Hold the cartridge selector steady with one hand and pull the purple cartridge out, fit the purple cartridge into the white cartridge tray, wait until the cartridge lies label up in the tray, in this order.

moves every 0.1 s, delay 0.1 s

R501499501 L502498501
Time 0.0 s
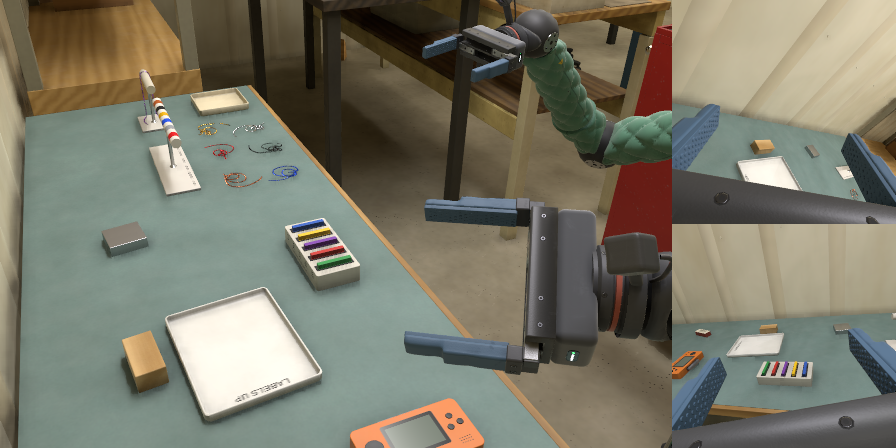C531 R548582515418507443443491582110e665662605 L515572352404507527521457588110e657575248

L501498501
L500500502
R502498500 L498502503499501499500e489504500
L496505505e485506500
L493507506498502498500e482507500
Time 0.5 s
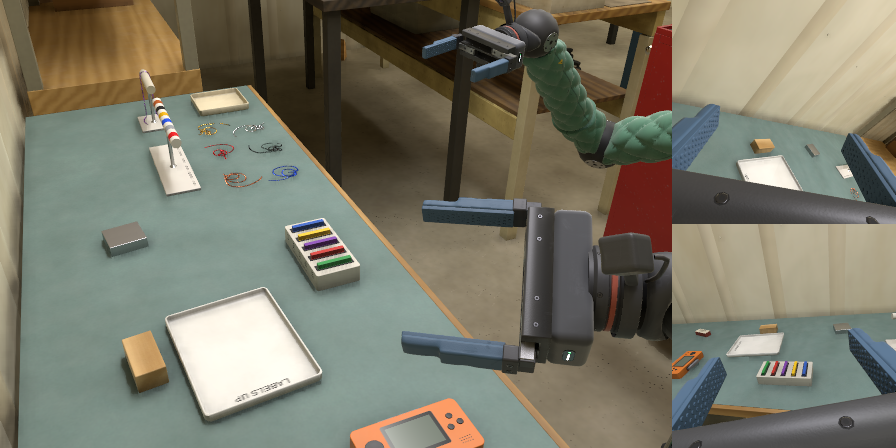C531 R548581515418507443443492582110e665662605 L514573353404508527521458588110e654576248

L491509509497502497500e477509500
L489511512497503497500e474510500
L488514514497504497500e472512501
L487516517496504496500e468512502
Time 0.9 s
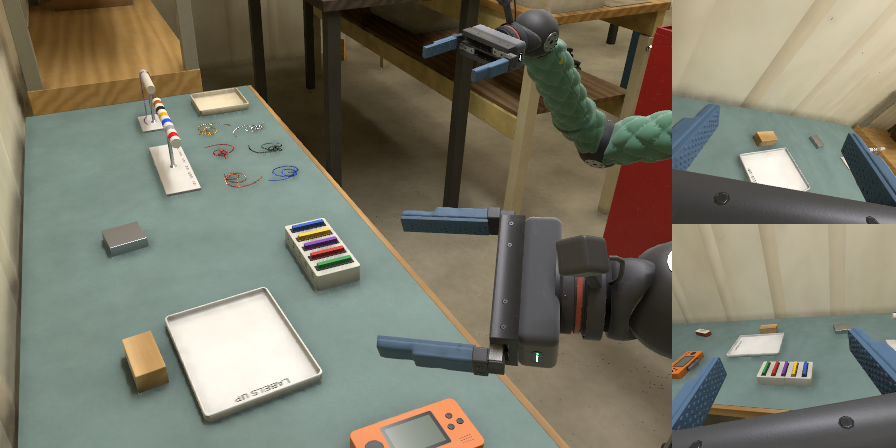C531 R547582515418507443443492582110e665662605 L509578357406513531523460589110e645580248

L486518520495505496500e464513504
L485519523495506496500e462515505
L485520527494507495500e458516507
L485522531493508495500e456514509
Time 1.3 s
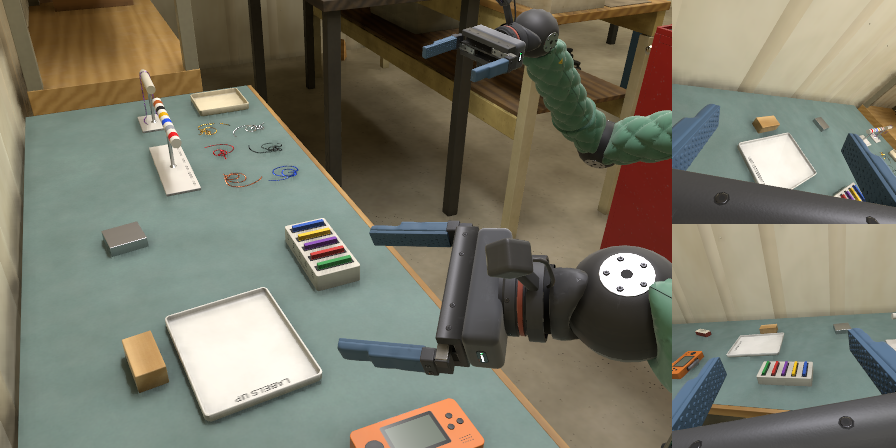C531 R548581515418507443443492582110e665662605 L503586364409521536527464589110e635585249

L486523534493509495500e455514511
L487524538492510495500e453514513
L488523541492511496500e452512516
L490522543492512496500e453510517
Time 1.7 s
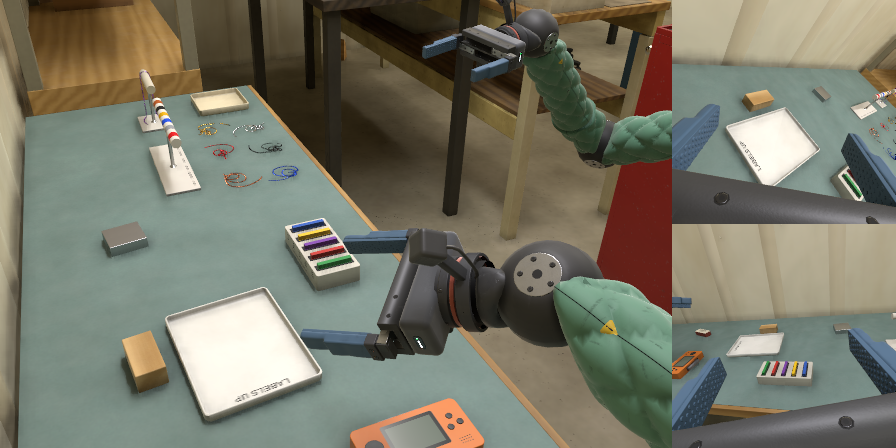C531 R548581515418507443443492582110e665662605 L495598381418533546539473588110e611592255

L492522544492513496500e453511520
L495521546491514497500e453510522
L497521548491514498500e452509524
Re500500499 L499519548491514498500e455506526
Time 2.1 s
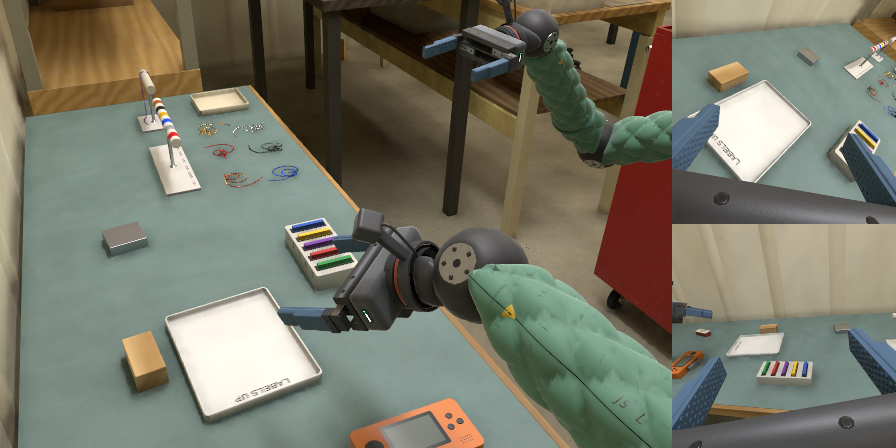C531 R548581515418507443443492582110e665661605 L491608401430544557555482582110e593595264

L501518547492515498500e457505526
L503515546492515499500e459503527
L505515544493514499500e461502528
L506513542493514500500e464500528
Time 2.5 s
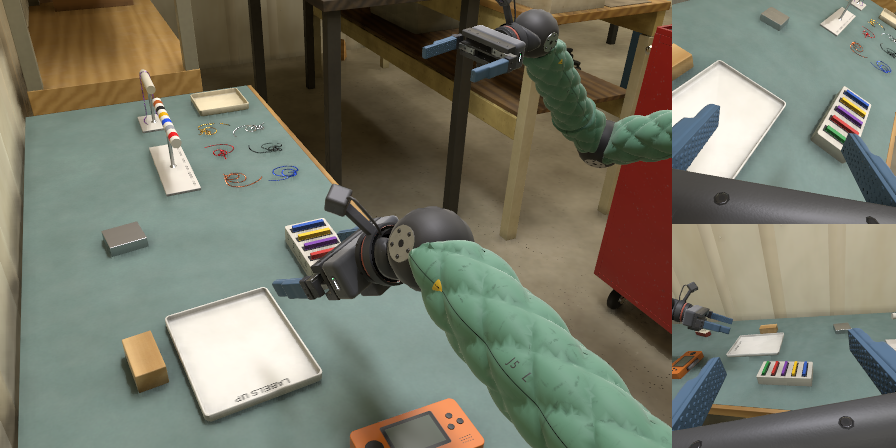C531 R547582515418507443443492582110e665661605 L491617421445553564571490570110e576596275

L507512540493514500500e466500528
L508510537494513500500e469499527
L508509533495511500500e473499524
L509507530496510501500e475499524
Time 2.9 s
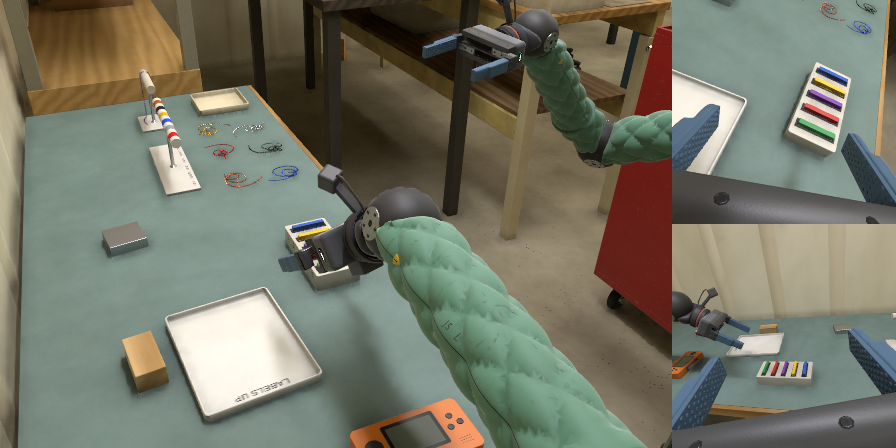C531 R547582515418507443443492582110e665661605 L493623438458559569584495555110e564596285

L509506527496510501500e477499522
L508505523496509500500e480499520
Re500501500 L507504518497507500500e485498517
L505502513498505501500
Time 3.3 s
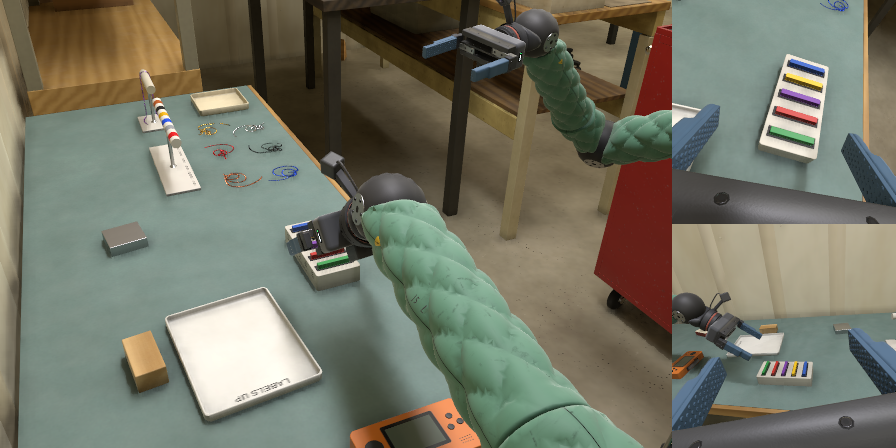C531 R548581515418507443443492582110e665661605 L496626449468563570590499543110e557595292

L504501510499503501500
L503500506
L502499502500501500500
hold
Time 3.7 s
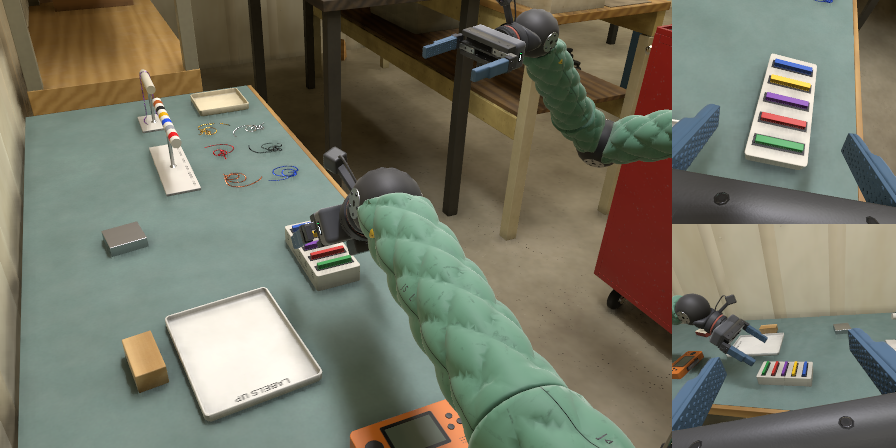C531 R548581515418507443443492582110e665661605 L497627453470564571592500539110e556595294

hold
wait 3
L502497501
hold
L502497500
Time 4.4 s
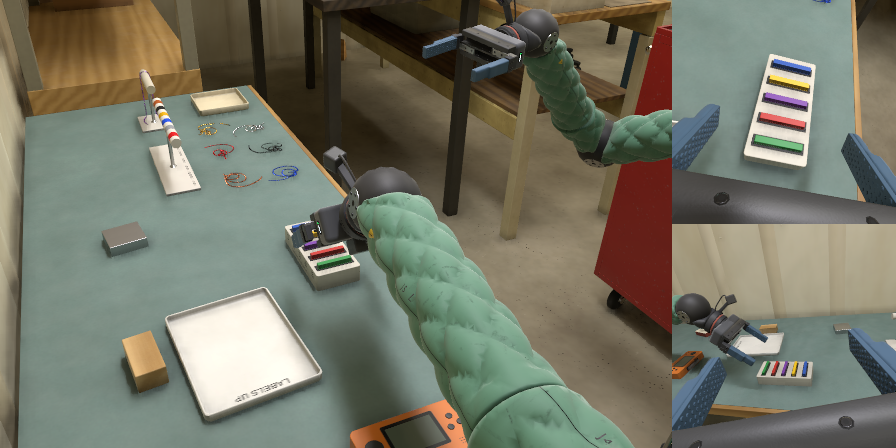C531 R548581515418507443443492582110e665661605 L498627453470564571592500539110e556595295

L502498500
hold
R501499500500500500460 L501499501500500500490
R497502496501501498460 L501503502
R491506491502502495460 L501507504
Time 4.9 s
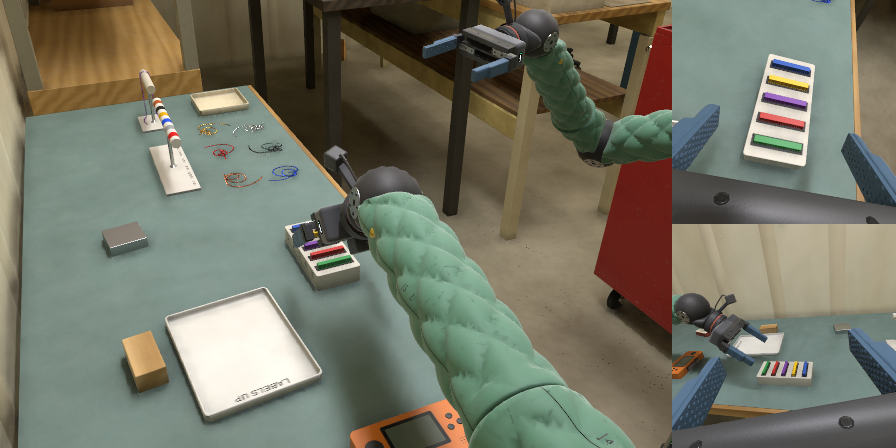C531 R547582515418508443443492582109e664661605 L498627453470564571592500539102e555595295

R483511485504503491460 L500513506
R477515480505504488460 L499518508
R473517476506505486460 L499522509499501500500
R472518474507505484500 L500523509
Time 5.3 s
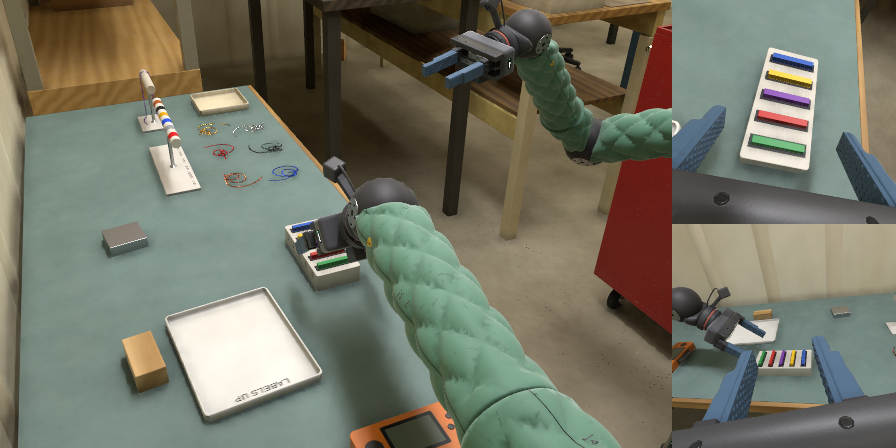C531 R538588507418523448446495584029e649656600 L497634455471564571592500538100e553598297

R472519474507506484500 L500520507e492504510
R473519474506506484500 L500516506e493503509
R472520473507506484500 L500512506e493506510
R471521472507505484500 L500510504
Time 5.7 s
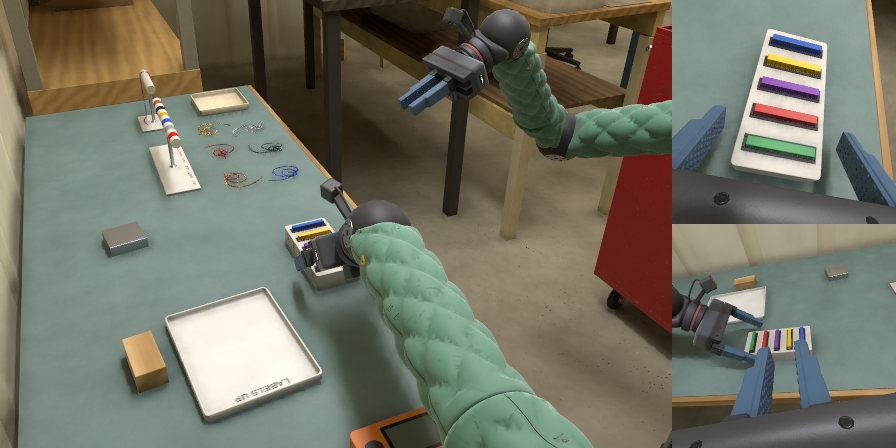C531 R527596497421544457451498587020e633650594 L496642458471565571593500538100e552599299

R471523472506505485500 L500508503
R470526472506505486500 L500506503
R470527472506504488500 L501502502
R472528473505503490500
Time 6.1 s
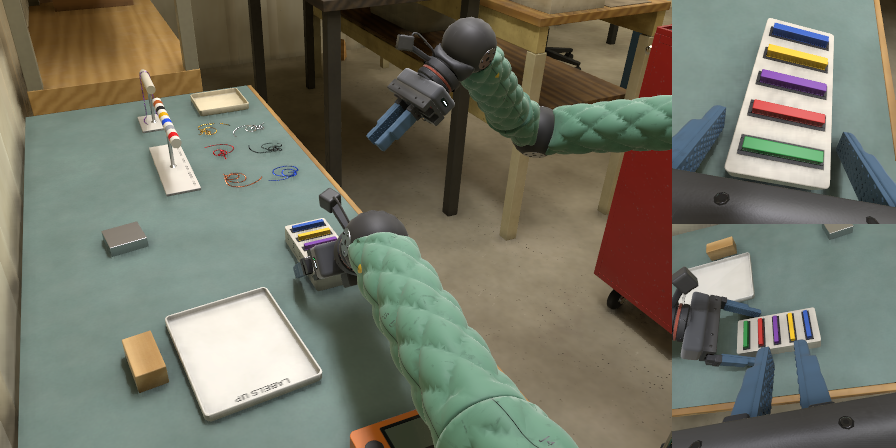C531 R513607484431565468458500591020e615642582 L496647460471565571593500538100e550601301

R476527476503503493500
R479525480502502495500
R484520485501502496500
R490512490501501498500
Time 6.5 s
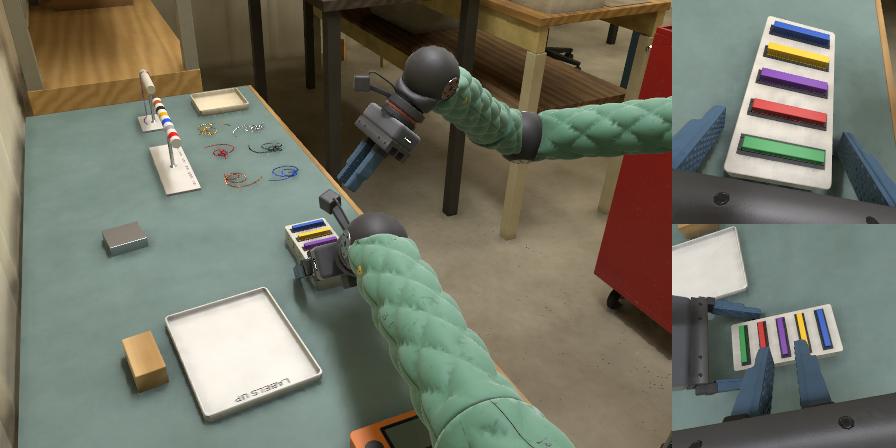C531 R501619473439575474461500592020e605641571 L496647460471565571593500538100e550601301

R496505495
R500501499500500500500
hold
hold
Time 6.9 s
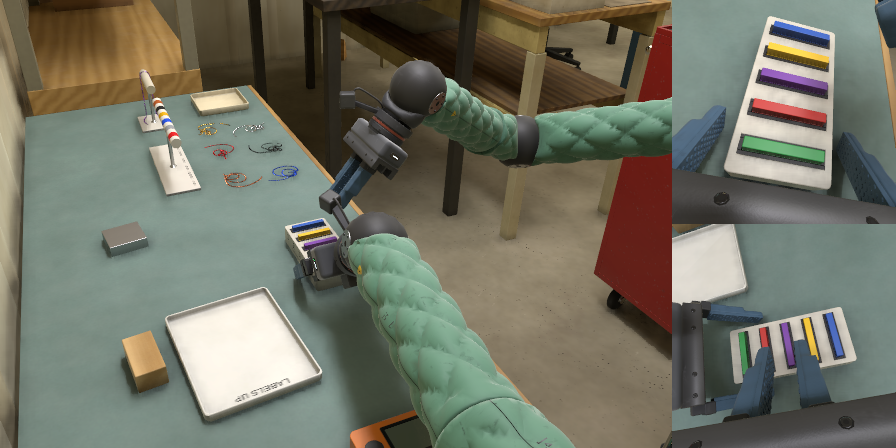C531 R498623470440576476462500593020e603642568 L496647460471565571593500538100e550601301

R501498500
hold
R502497501
R502496501
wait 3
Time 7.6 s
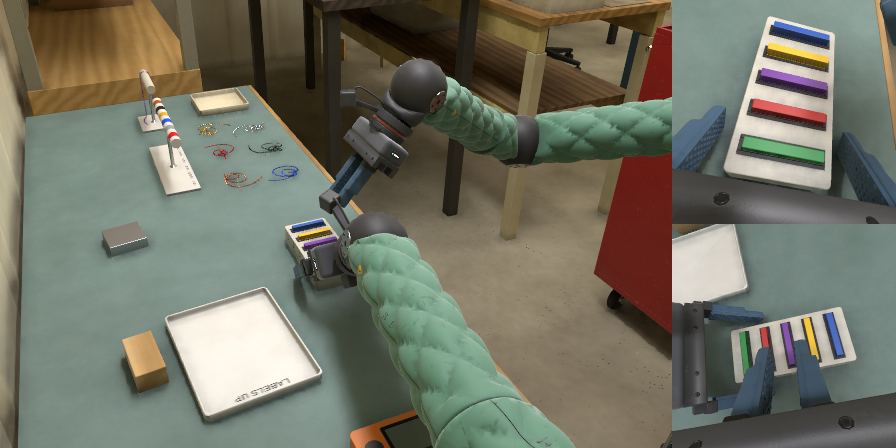C531 R499623470440576476462500593020e603641568 L496647460471565571593500538100e550601301

R497505499
R492513497
R487522494
R485527493
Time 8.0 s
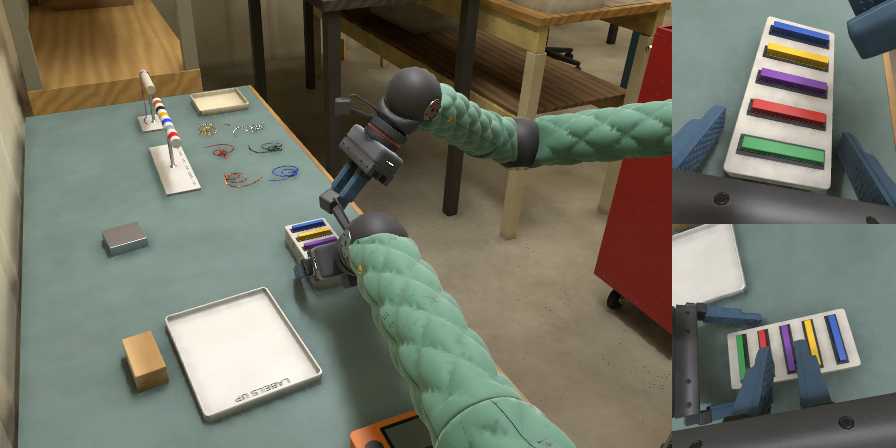C531 R496627469440576476462500593020e602643567 L496647460471565571593500538100e550601301

R488527494e498516487
R492521497e499515490
R497517499
R500511500500500500500
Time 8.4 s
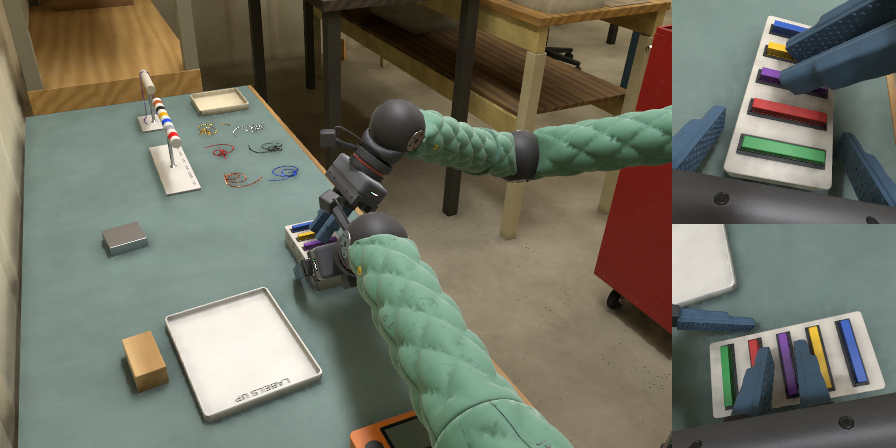C531 R490639467440577476462500593020e602648563 L496647460471565571593500538100e550601301

R501505500
hold
hold
R501499501500500500480 L501499501500500500460
L501499501500500500460
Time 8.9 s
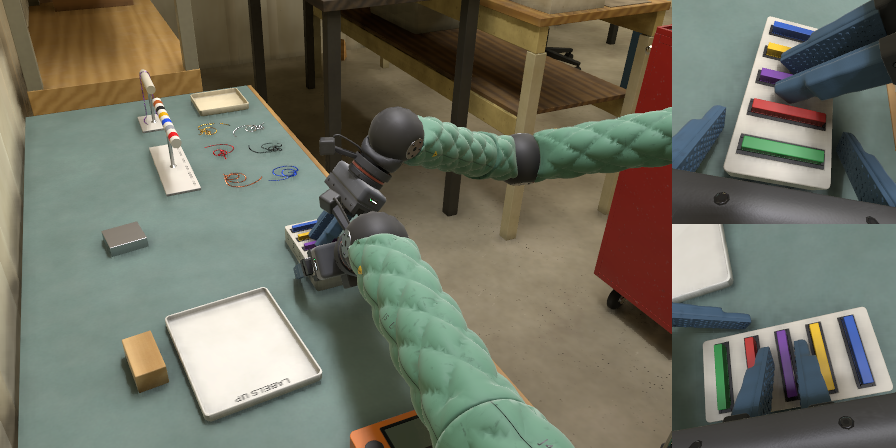C531 R490641467441577476462500593020e603650563 L496647459471565571593500538100e550601301

L501498501500500500460
R501499500 L502498501500500500460
L502498501500500501460
L502498501500500501490
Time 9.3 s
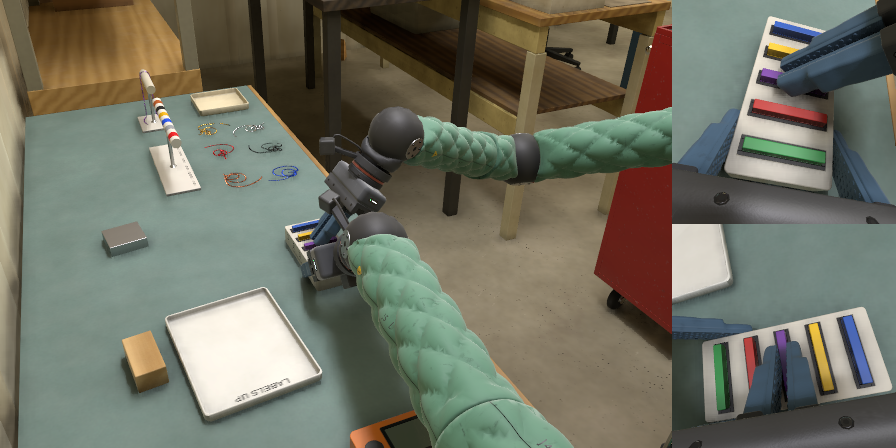C531 R490641467441577476462500593007e603650563 L496647460471565571593500538075e550601301

L502499501500501500490
L501501501499501500490
R500498500 L501502502498500500500
R500497500 L501504502
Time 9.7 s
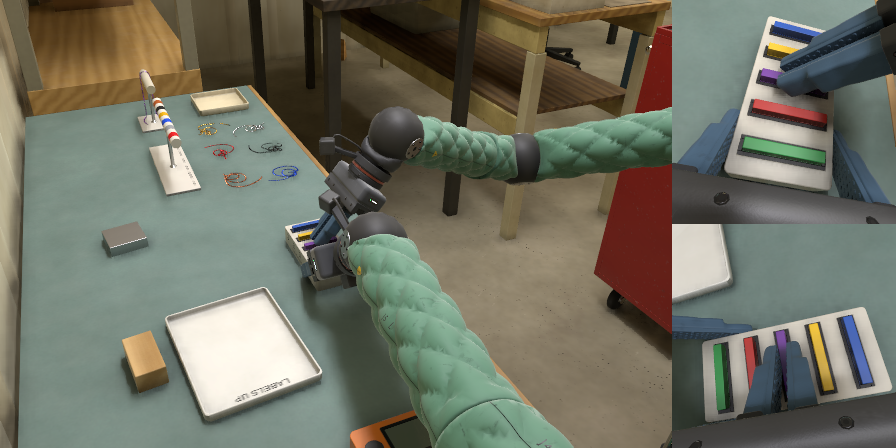C531 R490641467441577476462500593007e603650563 L496647460472565571593500538075e550601301

R501496500 L501504502498500499500
R501495500
R501493500
R501490500
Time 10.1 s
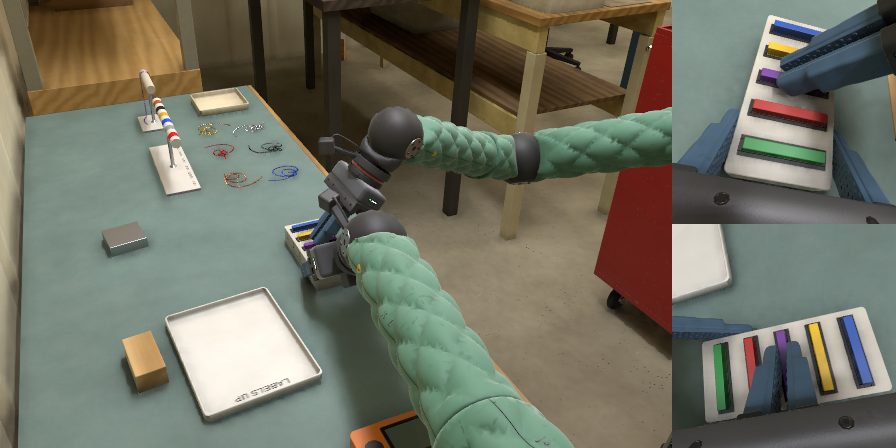C531 R490641467441577476462500593007e603650563 L496647460471566570593500538075e550601302

R501488500
R502486500
R502485500
R502484499
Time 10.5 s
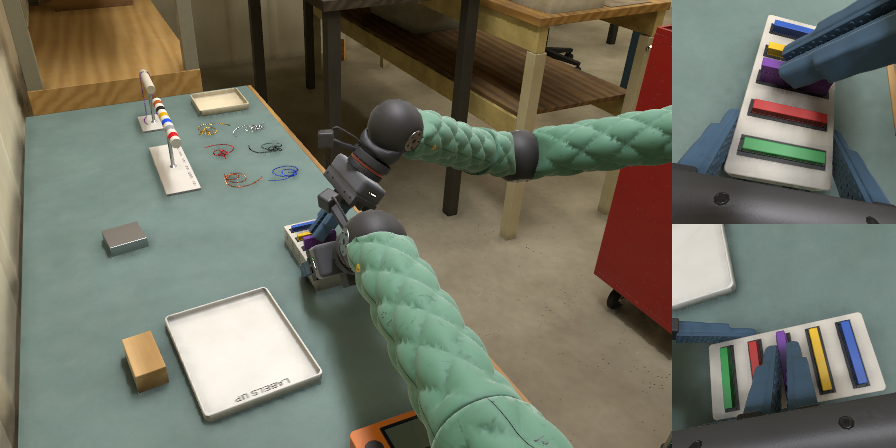C531 R490636467440577476462500593007e602647563 L495647460471566570593500538075e550601302

R502486499
R501487500
R501489501
R501491501
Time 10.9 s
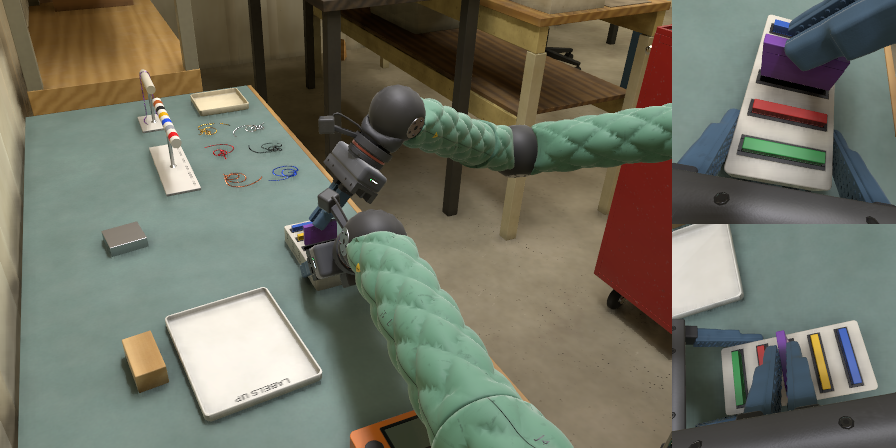C531 R490631467441577476462500593007e600644563 L495647460472566570593500538075e550601302

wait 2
R501498500
L502504501
hold
L502502501500500500525
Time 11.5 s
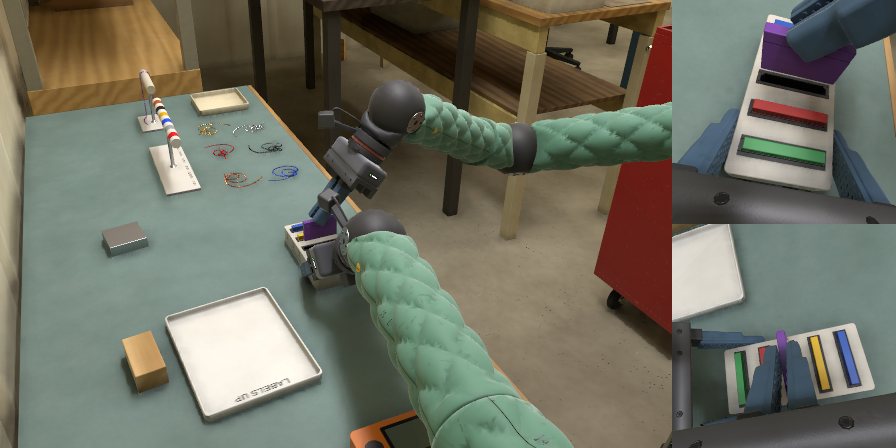C531 R490630467441577476462500593007e600644563 L495647460472566570593500538075e550601302

L502499500501500501500
L502497500502500501500
hold
R501496499 L503493499
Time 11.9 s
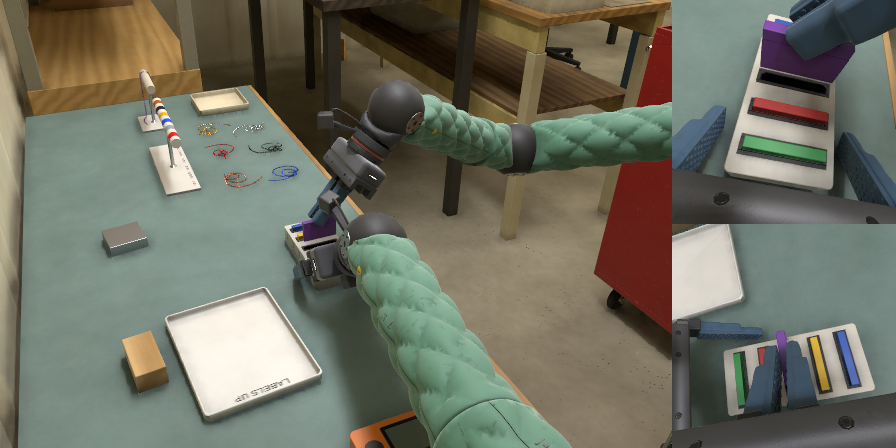C531 R490630467441577476462500593007e600644563 L496647460471565571593500538100e550602301

R501496499 L504486496
R500496498501500501500 L505477491e504490494
R500495497501499501500 L506468486
R499493495501499501500 L509461482
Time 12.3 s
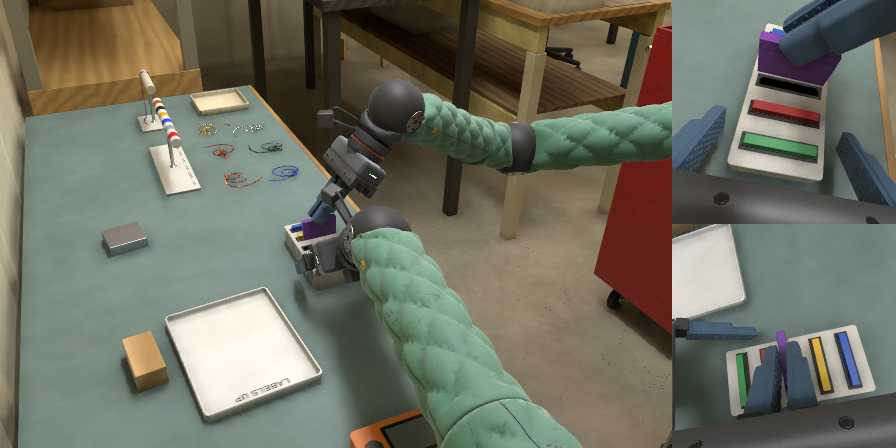C531 R490629466440577476462499593007e599642562 L497640457471564571592500538100e553598297

R499492494501498502500 L511458477500499500500
R498491493502498502500 L511459473500496500500
R496491491503497502500 L511460471499492499500
R494491487504496503500 L511462470499489499500
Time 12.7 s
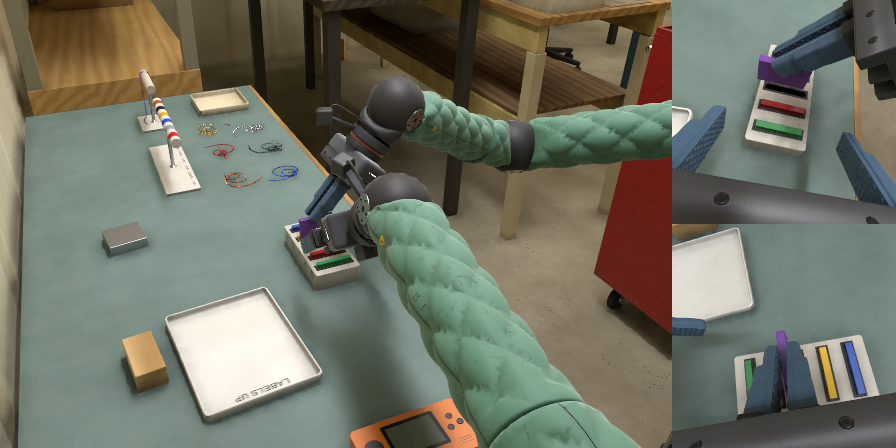C531 R489627463439576476460497592007e597641561 L500625447469564570591500541100e559594290

R493492483505495504500 L511461468499487499500
R493493482505495505500 L511463467499486499500
R492496481506494506500 L511463467499485499500e518490484
R491499478507493506500 L511462466499484499500
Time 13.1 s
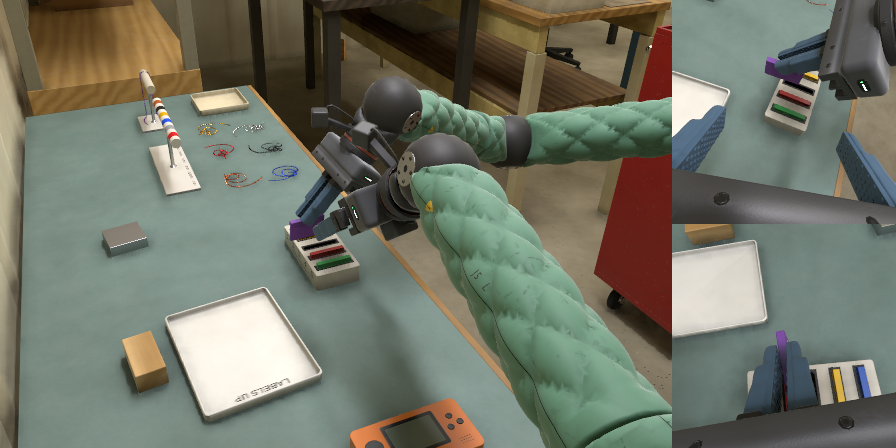C531 R485624456436574477453486587007e592636555 L505607431456566561580499559100e571589279

R491499478507493506500 L511463467499485499500
R490500477507492506500 L511463466499485499500
R490500476507492507500 L512463466499485499500
R489501474508492507500 L512463466499485499500
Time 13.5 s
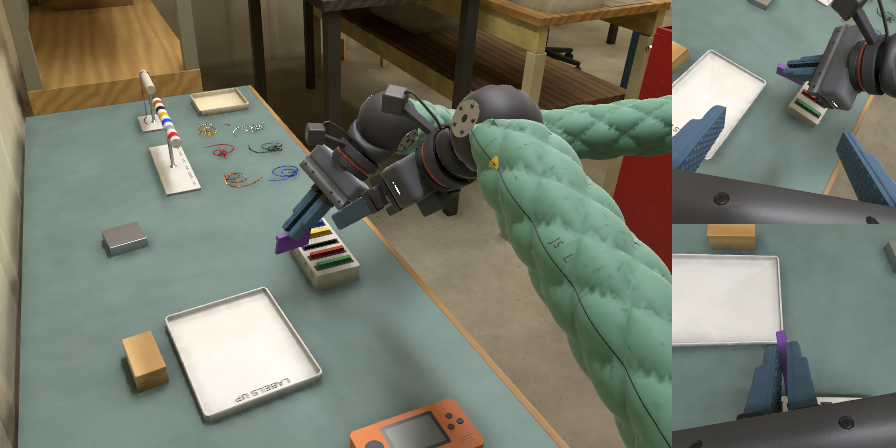C531 R480624445433570478445473579007e588632549 L510592416444567549565498576100e579586273

R488501472509491508500e489497478 L512462466499485499500
R488500471509491508500 L511464468499486499500
R487501470510490508500 L510467471499487499500
R487500468510490508500 L509474478499490500500
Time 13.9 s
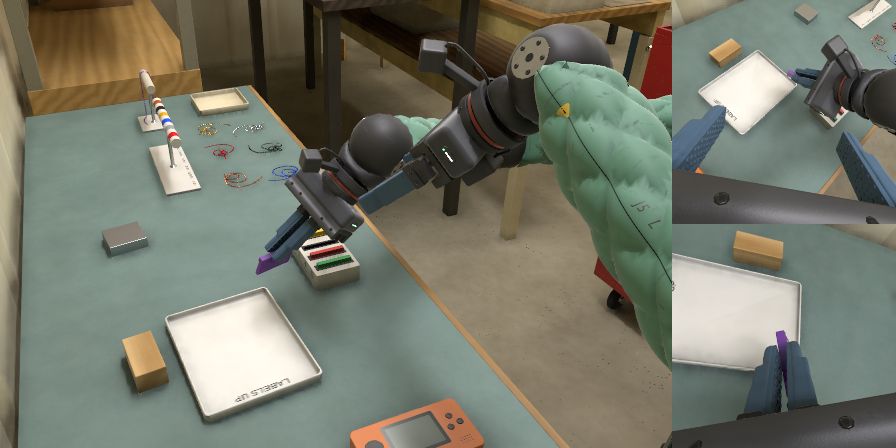C531 R474625433428566478440456567007e583628541 L514577401436568535547498588100e583585271

R487501467510489509500 L507481484499493500500
R486503467510489509500 L504488491499495500500
R487506468509490508500 L502494497
R489512473507492507500
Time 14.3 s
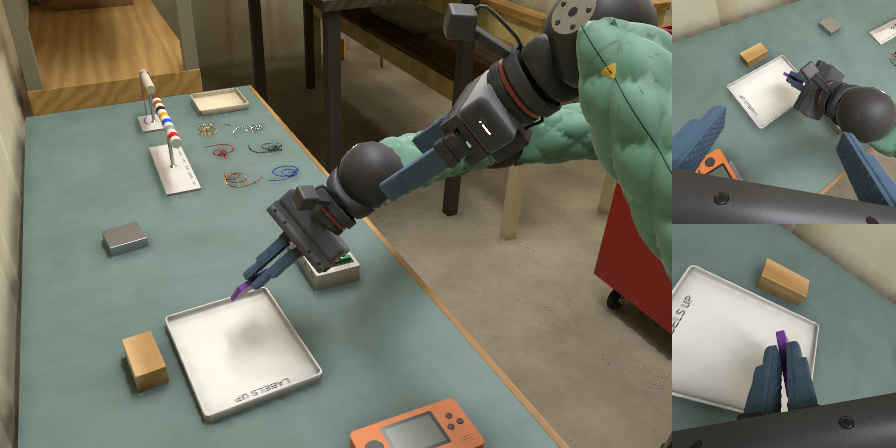C531 R468627418424560476437439549007e579624531 L516570395433569528538499593100e583584270

R492519479504495505500
R495523487502498502500
R498522492
R500519496
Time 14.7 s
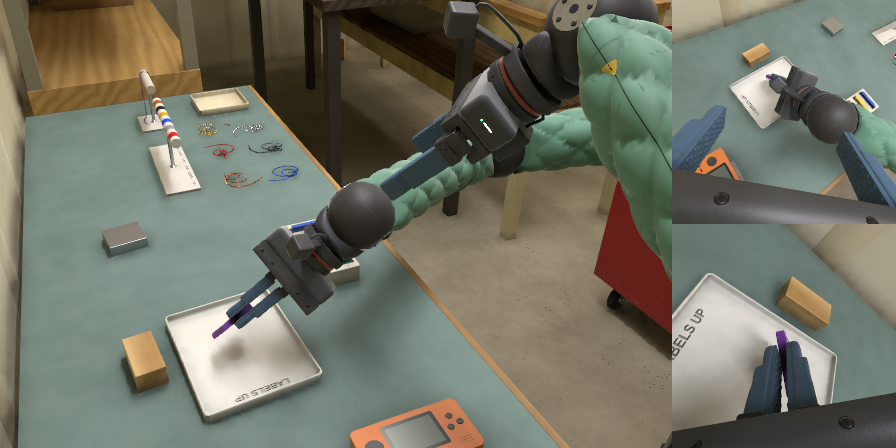C531 R464635410422557474438433541007e578626526 L516570395433569528538499593100e583584270

R501514498
R501507500
hold
hold
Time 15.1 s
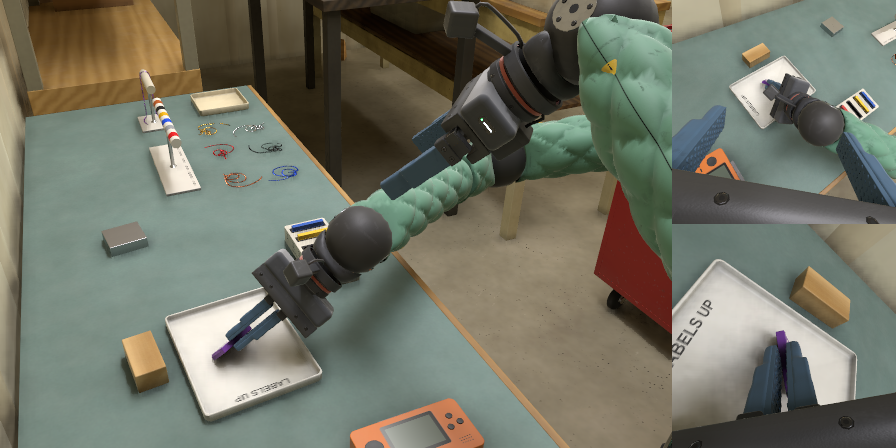C531 R463642409422557474438433541007e579630525 L516570395433569528538499593100e583584270

hold
hold
hold
R502499501
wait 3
R501499501500500500538
hold
hold
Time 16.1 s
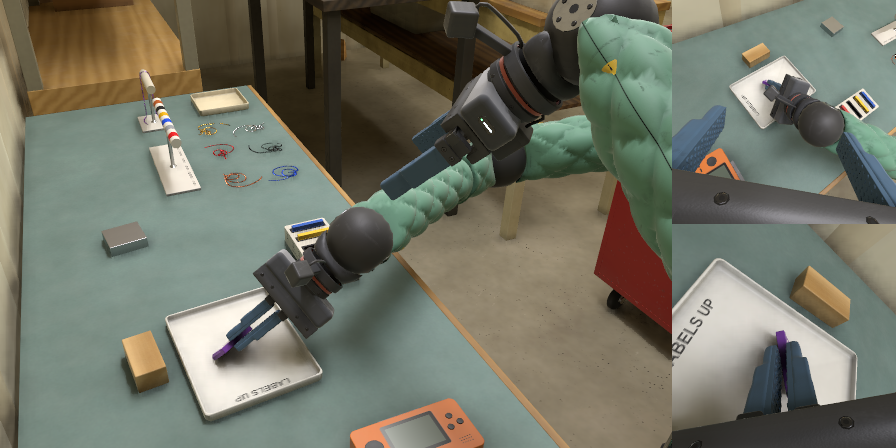C531 R464642409422557474438433541007e579630525 L516570395433569528538499593100e583584270

hold
hold
hold
hold
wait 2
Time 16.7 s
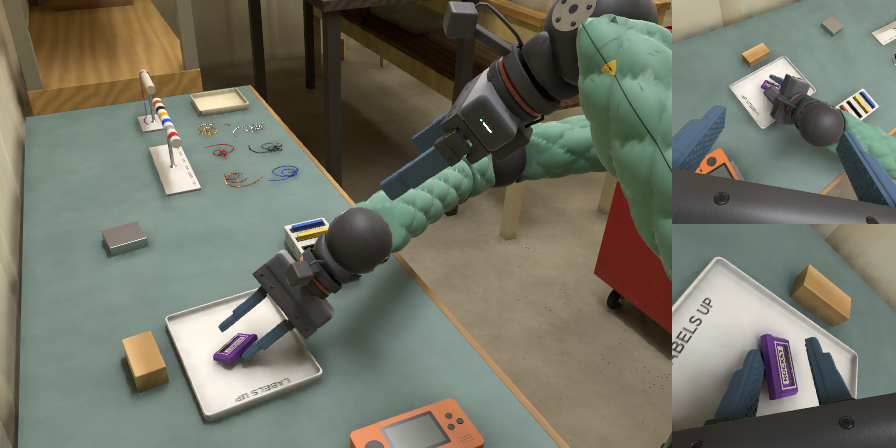C531 R463643409422557474438433541044e579630525 L516570395433569528538499593100e583584270

hold
R504497499
R507497496
R510492496
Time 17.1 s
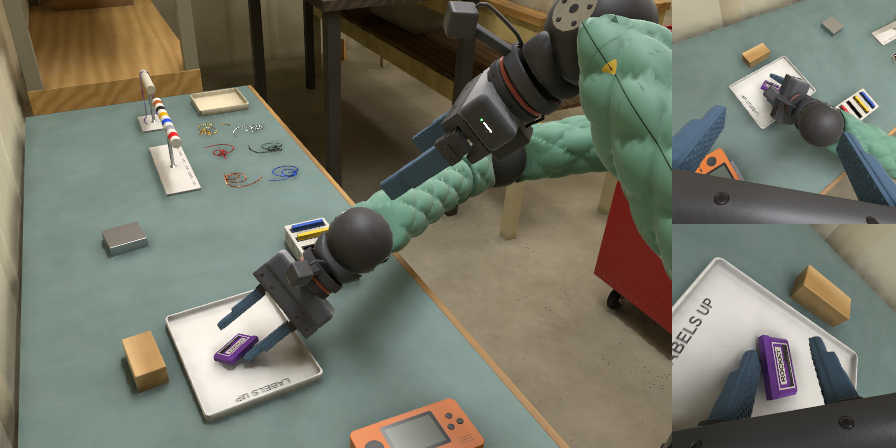C531 R464642409422557474438433541045e579630525 L516570395433569528538499593100e583584270

R512484497
R515474500
R518465502
R519462505
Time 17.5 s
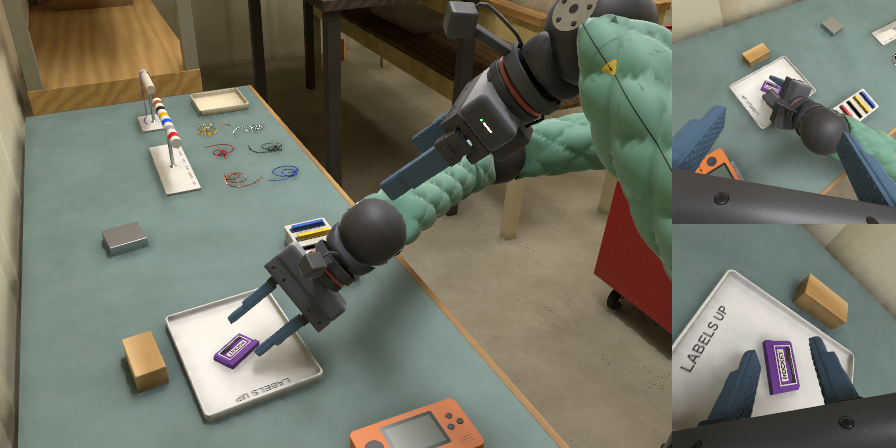C531 R469637407422557474438433541045e579628527 L516570395433569528538499593100e583584270

R522464506
R521469506
R516476505
R509487504
